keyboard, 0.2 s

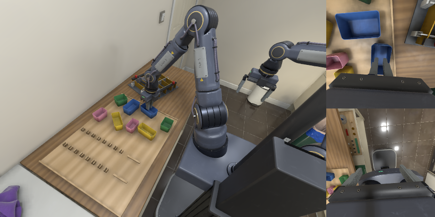R 498 411 581, 0 100 0, 90 0 -43, 110. L 11 631 644, 0 100 0, 64 0 77, 13. Base. Camera 695, 10 70 71, 99 -15 0

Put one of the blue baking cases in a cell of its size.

L> a1 f10
